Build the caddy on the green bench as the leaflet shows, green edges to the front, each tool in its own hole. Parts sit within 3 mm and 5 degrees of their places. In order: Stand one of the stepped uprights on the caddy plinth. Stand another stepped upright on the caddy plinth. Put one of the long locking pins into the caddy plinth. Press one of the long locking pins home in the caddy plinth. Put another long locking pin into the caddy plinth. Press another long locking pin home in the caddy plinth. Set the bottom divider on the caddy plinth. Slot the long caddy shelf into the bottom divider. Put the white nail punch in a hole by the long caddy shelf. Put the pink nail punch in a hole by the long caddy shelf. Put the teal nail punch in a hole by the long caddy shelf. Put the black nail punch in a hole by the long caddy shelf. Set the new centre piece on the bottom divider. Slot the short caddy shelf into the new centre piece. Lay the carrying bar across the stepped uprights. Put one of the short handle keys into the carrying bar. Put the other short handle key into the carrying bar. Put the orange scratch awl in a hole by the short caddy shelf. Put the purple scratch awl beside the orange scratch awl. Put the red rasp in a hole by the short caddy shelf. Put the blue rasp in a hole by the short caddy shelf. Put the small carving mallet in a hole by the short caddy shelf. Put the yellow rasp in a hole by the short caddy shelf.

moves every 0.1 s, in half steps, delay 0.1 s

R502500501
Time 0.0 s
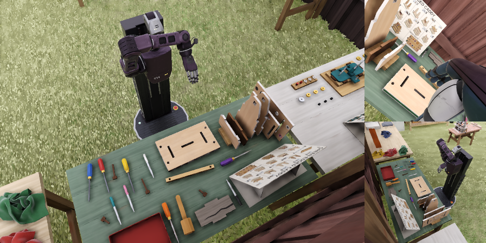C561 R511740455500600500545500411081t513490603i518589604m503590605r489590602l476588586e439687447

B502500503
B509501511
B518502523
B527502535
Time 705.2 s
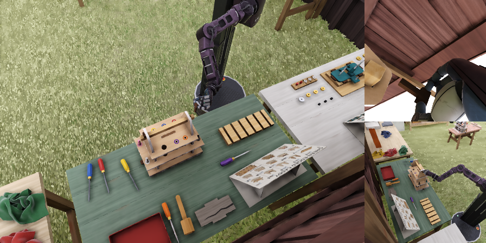C561 R512736401411488455546474415011t514522591i515554592m505537553r491535547l482535543e531710499

R501500503
hold
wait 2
R504500500
hold
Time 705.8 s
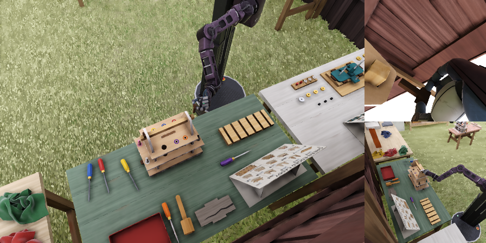C561 R512736402411488455546474415011t514522591i515554592m505537553r491535547l482535543e531711499

Rt501521487r500501500
R504500502
hold
hold
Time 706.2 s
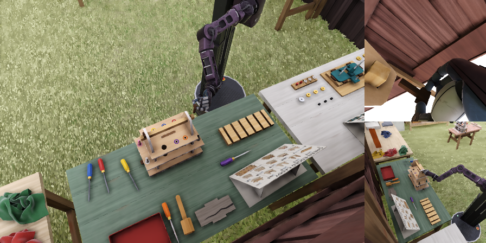C561 R513736402411488455546474415011t514523591i514554592m505537553r491536547l482535543e531711499

hold
R487508489494500504500
R476514481488500505500
R481512484491500504500
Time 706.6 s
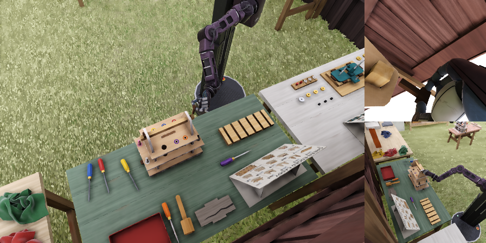C561 R510738400412485456547471416010t514523591i514555592m505537553r491536547l482535543e534713496

R495504493
hold
hold
hold
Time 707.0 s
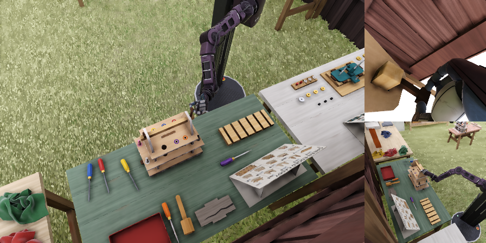C561 R509738399412483456547470417010t514523591i514555592m505537553r491536547l482535543e535714495

hold
hold
R502502501501498503500
R497506501502496505500
R496508500502496505500
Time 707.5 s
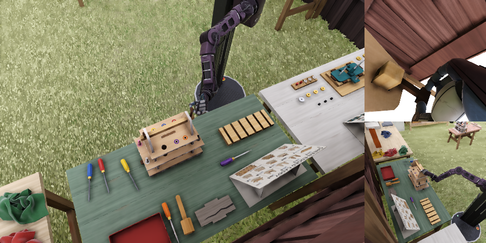C561 R509739398413482455549472417010t514523591i514555592m505537553r491536547l482535543e536714494

R498508499
R502506501
R503504504
R503502508
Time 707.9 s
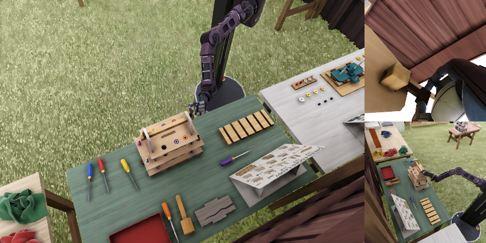C561 R508741398413482454550472418010t514523591i514555592m505537553r491536547l482535543e536714494

R503502508
R503502508
R503502508
R504500511
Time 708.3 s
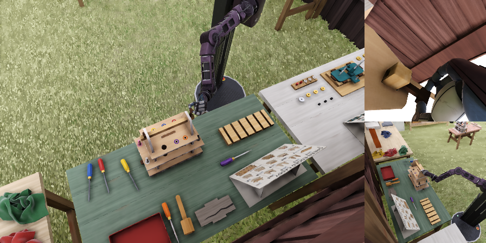C561 R508741399413482454550472418010t514523591i514555592m505537553r491536547l482535543e536714494

R504498506507500499500
R500498500515500496500
R497498496521500493500
R498498495522500491500
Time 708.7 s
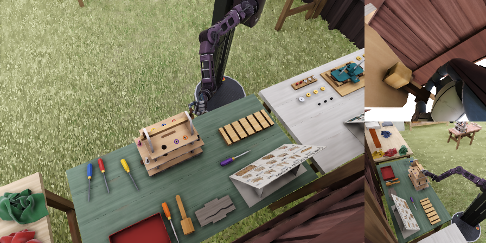C561 R508741399413489452549480415010t515523591i514555593m505537553r491536547l482535543e534712496

R501498494522500491500
R501500494521498493500
R501500494521498495500
R499500493521500495500
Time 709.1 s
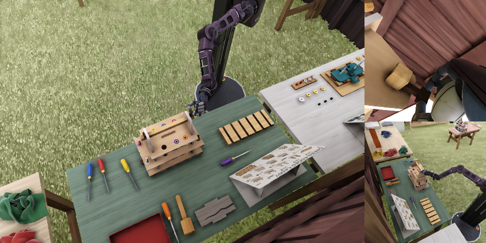C561 R507742397413500452548490413010t514523591i514555593m505537553r491536547l482535543e532710498

R499504493518500496500
R501506494513500496500
R503508495511500496500
R503508495509500496500
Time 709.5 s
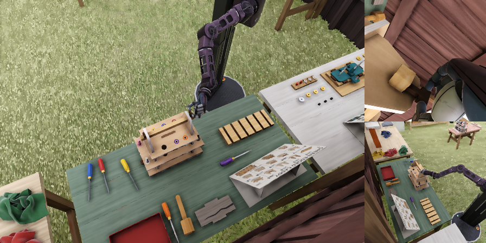C561 R507744396413508452548496412010t514524591i514555593m505537553r491536547l482535543e532709498

R502510496508500497500t501520488i505477484
R502510496508500497500
R501508498505500498500
R500508500
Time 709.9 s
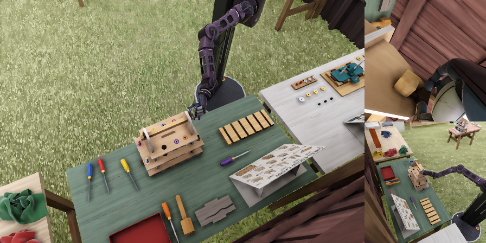C561 R507746395413512453548500412010t513524591i515555593m505537553r491536547l482535543e533709497

R502510501
R500512500
R500512500
R502510501
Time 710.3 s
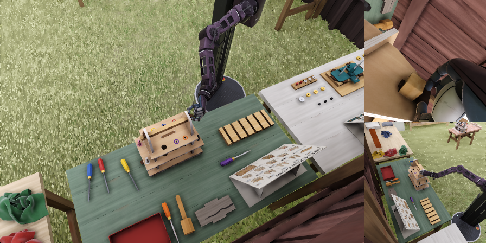C561 R506748395413512453548500412010t513524591i515555593m505537553r491536547l482535543e534710496

hold
R502506501503500499500
hold
hold
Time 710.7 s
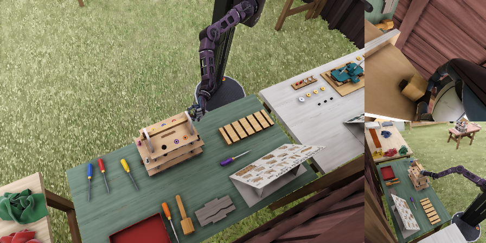C561 R506748395413512453548500412009t512524591i515555593m505537553r491536547l482535543e534711496

R502500501t504519489
hold
hold
hold
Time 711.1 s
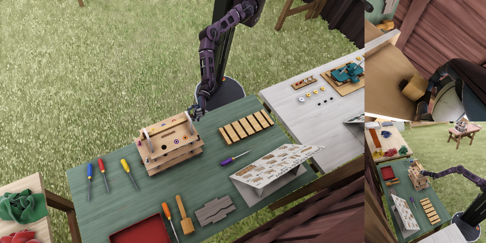C561 R506748395413512453548500412009t512524590i515554592m505537553r491536547l482535543e534710496

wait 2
R504502500
hold
R505504498
R504506500501498503500
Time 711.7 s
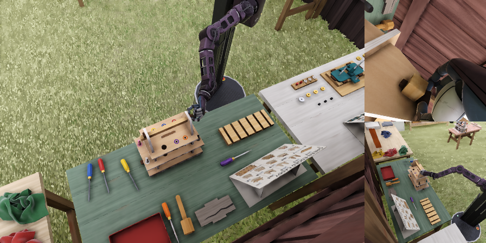C561 R506748395413512453547500412010t512524591i515555593m505537553r491536547l482535543e534711496

R504508500
R504510500
hold
hold
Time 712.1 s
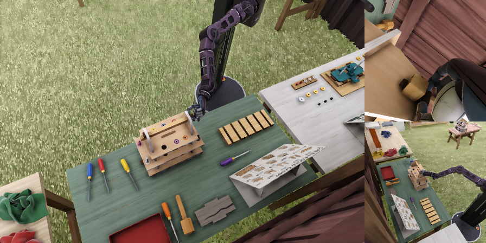C561 R506749395413511452548500412010t512524591i515555593m505537553r491536547l482535543e534711496

hold
R501502498500500500500t505520490i505478485
hold
R503502499
hold
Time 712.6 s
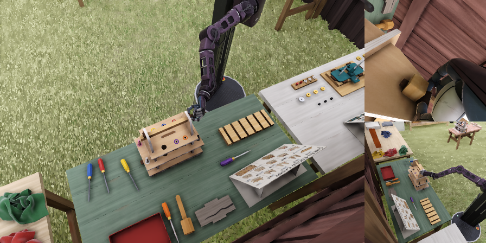C561 R506749395413511453548500412010t512523591i514554593m505537553r491536547l482535543e534711496

hold
hold
R502500501
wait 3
R502498501
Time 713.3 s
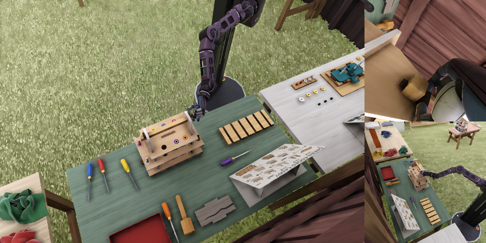C561 R506749395413511452548500412011t513523591i514554592m505537553r491536547l482535543e534711496

hold
hold
hold
hold
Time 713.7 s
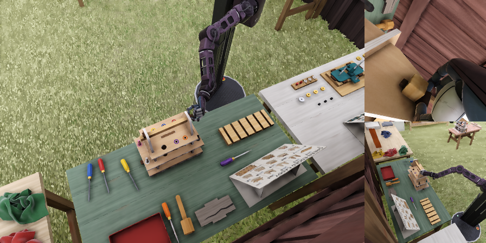C561 R506748395413511452548500412011t513522591i514554592m505537553r491536547l482535543e534710496

R504500502t502512495i502488494
Rt499500500i500499500
Rt500498500i500502500
Rt500495500i500504500
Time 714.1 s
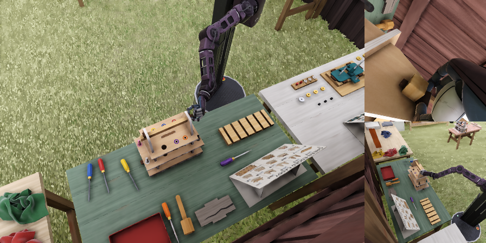C561 R506748395413511452548500412012t513522592i514554593m505537553r491536547l482535543e534710496

Rt500491499i499512499m500499502r500500501l500500501
Rt500490500m500500505r500500503l500500503
Ri499506499m500499506r500499504l500499503
Rt500497499m500500505r500498506l501497503
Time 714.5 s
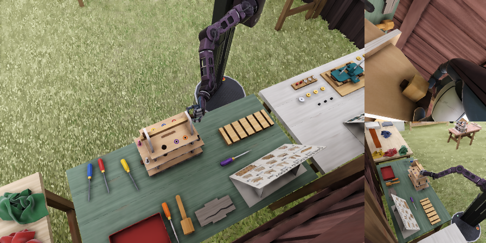C561 R506749395413511452548500412027t513512591i513566592m505537556r492536549l482535545e534711496

R509492504i500499500m500500504l501498503
R521486511i500499500m500500503r500499503
R534474517t501503500l500500502
R543462521r500500501
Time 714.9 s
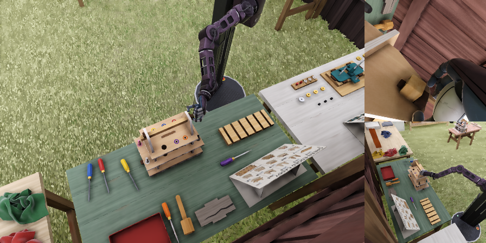C561 R509747396413512452548500412027t513511590i513565592m505536562r492534554l482533548e532709498

R542458523l500500501
R537462521t500501500
R525474513
R513488506
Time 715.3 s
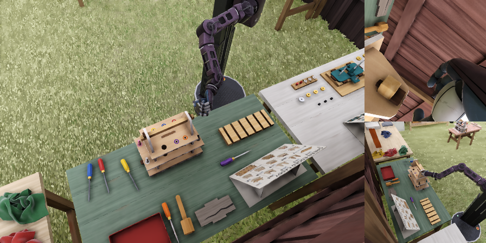C561 R516739400413511452548500412024t514514591i513565592m505536562r492534555l482533550e530705501

R505496503
hold
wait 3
Rt500499503i499503504
Rt502493510i499510511
